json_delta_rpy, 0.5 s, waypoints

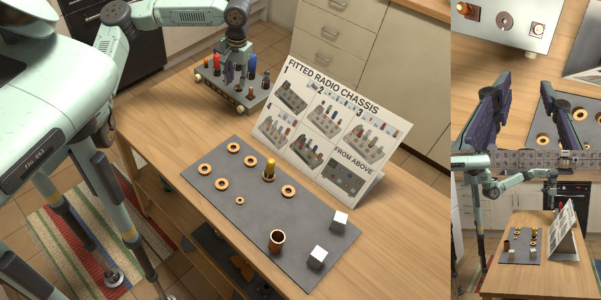R 659 -230 170, 0 0 -100, -15 -99 0, 39. Base. Camera -177 -581 908, 57 27 -77, 42 -91 0

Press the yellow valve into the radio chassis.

{"arm": {"position": {"x": -143.9, "y": -142.4, "z": -15.1}, "rotation": {"roll": -0.2, "pitch": 0.1, "yaw": 8.1}, "grip": 0.33}}
